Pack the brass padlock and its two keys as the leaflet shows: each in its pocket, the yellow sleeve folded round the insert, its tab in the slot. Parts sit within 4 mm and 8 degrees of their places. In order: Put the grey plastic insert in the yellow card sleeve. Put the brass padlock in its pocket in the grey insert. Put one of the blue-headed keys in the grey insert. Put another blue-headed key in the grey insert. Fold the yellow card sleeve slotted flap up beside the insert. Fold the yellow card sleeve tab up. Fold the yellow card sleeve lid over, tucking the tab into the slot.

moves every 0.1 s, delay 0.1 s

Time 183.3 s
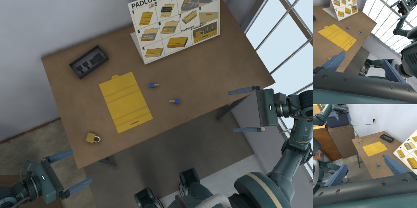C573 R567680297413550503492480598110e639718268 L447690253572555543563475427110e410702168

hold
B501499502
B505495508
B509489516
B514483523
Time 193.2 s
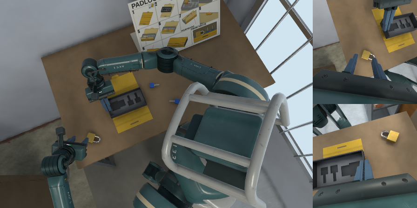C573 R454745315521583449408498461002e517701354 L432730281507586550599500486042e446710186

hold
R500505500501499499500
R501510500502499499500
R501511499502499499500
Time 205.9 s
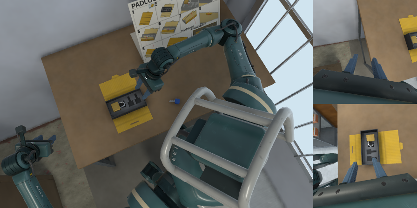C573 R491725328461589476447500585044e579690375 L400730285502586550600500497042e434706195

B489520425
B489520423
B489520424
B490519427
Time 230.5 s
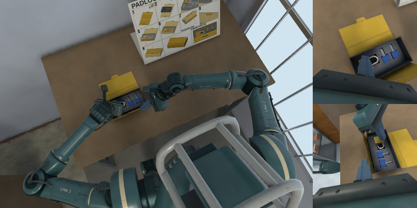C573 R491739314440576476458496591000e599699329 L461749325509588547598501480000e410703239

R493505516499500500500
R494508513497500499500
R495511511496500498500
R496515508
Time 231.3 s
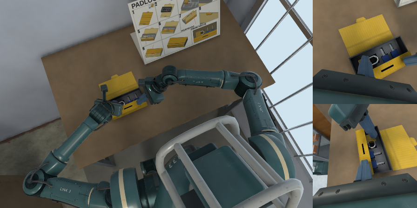C573 R486746323441576473458499591000e594703328 L461749325509588547598501480000e410703239

hold
R504495495504500501500
R507489491509499503500
R510492486512499505500
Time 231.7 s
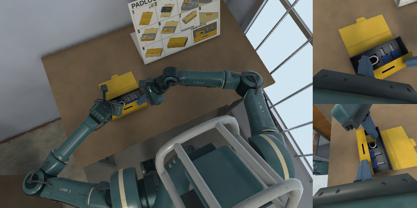C573 R487744322440576476458495590000e595703329 L461749325509588547598500480000e410703239

R511500481514500506500
R511509479514500506500
R509514480512500506500
R506514486508499506500
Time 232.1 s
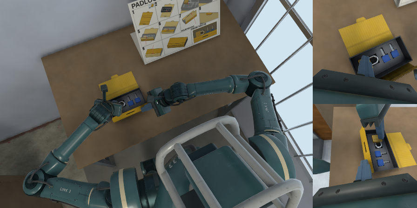C573 R492745314433574492459472587000e603702328 L461749325509588547598501480000e410703239

R503511494503499504500
R498503504496499501500
R494494512489499498500
R492489515486499496500e490484507
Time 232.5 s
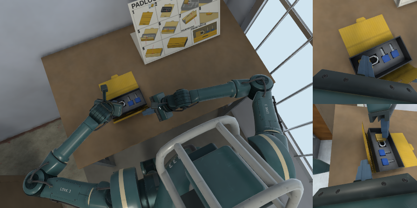C573 R492748313430571491459471586000e606706326 L461749325509588547598501480000e410703239

R492490516485500495500
R493493514485500496500
R495496511486500497500
R496499508489500498500
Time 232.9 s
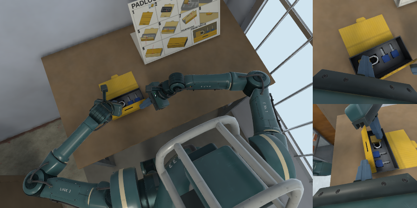C573 R489744319435571474457493590000e601702328 L461749325509588547598500480000e410703239

R497503506492500499500
R498507504
R499509502499500500500
R500508500
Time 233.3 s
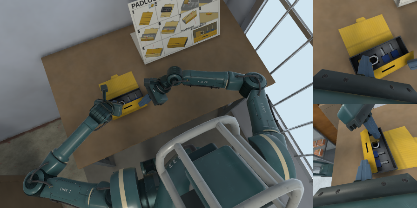C573 R488745321436569467457503590000e599704328 L461749325509588547598501480000e410703239

R500505500
hold
hold
R500504499 L500494500
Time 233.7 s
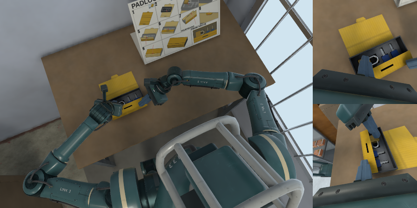C573 R488746321436569467457503590000e599705328 L461749325509588547598501480000e410703239

R500504498 L500483502
R501504498 L499477510499504500500
R501504497 L498480518499511501500
L495488530499519503500
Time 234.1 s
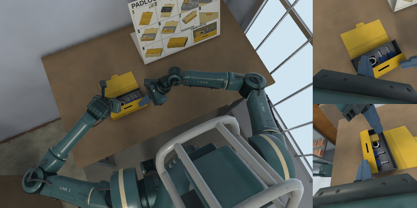C573 R489746321436569467457503590000e599705328 L461743327511589545597500475000e410702241

L493496538499525504500
L493502541500527504500
L493504542500528505500
L493507541500529505500
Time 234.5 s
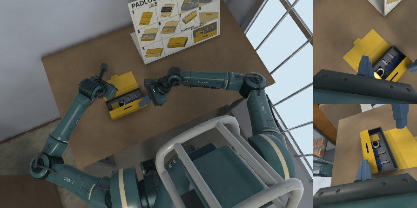C573 R489746320436569467457503590000e599705328 L458741343522590538581505442000e413702253

L492510541500529505500
L492513539500527505500
L493515535500524504500
L495518522500516503500
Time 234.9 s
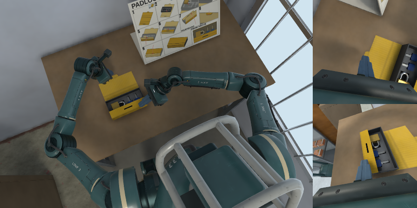C573 R489746320436569467457503590000e599705328 L456745361529592527550509414000e423703270

L497521509
L498520502500501501500
L499516500
L500509500
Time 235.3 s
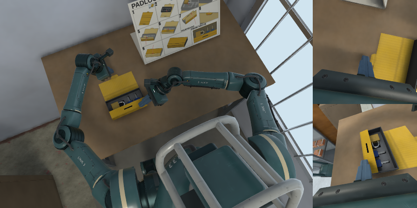C573 R489746320436569467457503590000e599705328 L455753365530592524541510409000e429704277

hold
hold
L504502498500501500500
L508501497
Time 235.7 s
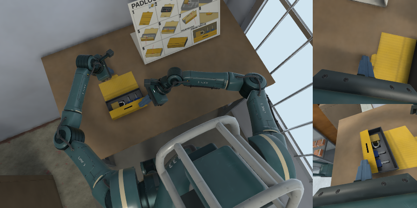C573 R489746320436569467457503590000e599705328 L455754365530592524541510409000e429704277

R501504499 L509501496
R501504498 L506501496
R501505499
R501506499 L501500498
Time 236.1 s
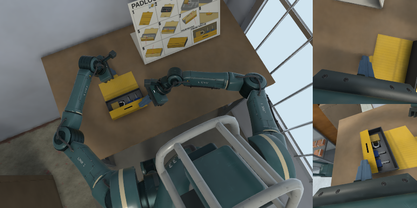C573 R489746320435569467457503590000e599705328 L457754363530592524540511409000e428705276

hold
R501506499 L501499499
L501496499
L501493498
